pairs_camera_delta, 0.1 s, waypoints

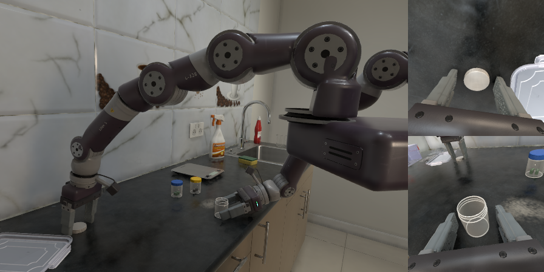R 56 238 830, -94 33 -9, -15 -17 97, 68. L -346 242 708, -21 95 21, -34 13 -93, 66. Camera 387, 5 -99 -16

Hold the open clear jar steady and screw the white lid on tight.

R: position x=+0 y=+0 z=+0 grip=-40 | L: position x=+0 y=+1 z=+0 rotation rx=+0.1 ry=+0.5 rz=+0.3 grip=-40
